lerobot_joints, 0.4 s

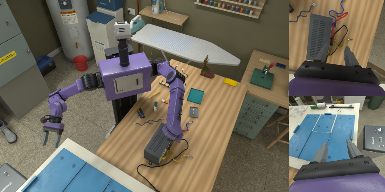R joints 146 127 60 137 -105 -99 -113, 417 -529 258, 71 -41 -58, -50 -87 1, 60. L joints 119 2 45 48 87 130 114, 583 144 235, -25 28 -93, 75 66 0, 50. Torso joints 734. Base. Camera 1100 -213 1267, -63 21 -74, 32 95 0
{"right_j1.pos": 145.9, "right_j2.pos": 127.3, "right_j3.pos": 60.3, "right_j4.pos": 137.4, "right_j5.pos": -105.0, "right_j6.pos": -98.6, "right_j7.pos": -113.3, "right_grip.pos": 64, "left_j1.pos": 118.7, "left_j2.pos": 2.1, "left_j3.pos": 44.5, "left_j4.pos": 47.8, "left_j5.pos": 86.6, "left_j6.pos": 129.7, "left_j7.pos": 113.8, "left_grip.pos": 53, "t1.pos": 733.6, "forward.pos": 0.0, "left.pos": 0.0, "turn_left.pos": 0.0}

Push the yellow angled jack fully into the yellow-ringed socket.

{"done": true}
